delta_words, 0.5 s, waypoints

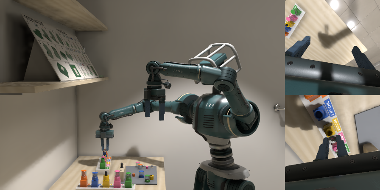R -241 502 2111, 1 100 1, 99 -1 -14, 20. L 51 196 1434, 0 100 0, 48 0 -88, 110. Base. Camera 1485, 0 7 100, 100 0 0

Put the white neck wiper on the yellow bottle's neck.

R left 9 down 8 away 5 tipaway 0 close 20 B500500500
